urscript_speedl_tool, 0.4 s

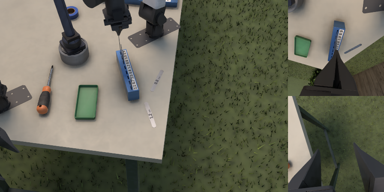R -342 855 436, 49 87 -10, -27 4 -96, 75. L -83 829 886, 10 97 -24, 97 -4 24, 0. Camera 970, 0 80 60, 100 0 0

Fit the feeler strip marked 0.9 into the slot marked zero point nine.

speedl(in_tool([0.000, 0.000, 0.000, 0.00, 0.00, 0.00]), a=5) # right
rq_move(0) # right
speedl(in_tool([0.001, -0.006, 0.018, -0.07, 0.05, 0.02]), a=5) # left
rq_move(255) # left
